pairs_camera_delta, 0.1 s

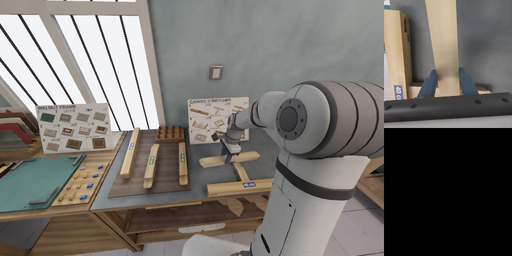R 172 157 669, -10 82 57, -25 -57 78, 39. Base. Camera 618, 0 -80 -60

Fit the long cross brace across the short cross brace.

position x=+41 y=-5 z=+14 rotation rx=+0.0 ry=+5.2 rz=+3.9 grip=-9 | base forward=+0 left=+0 turn_left=+0.0
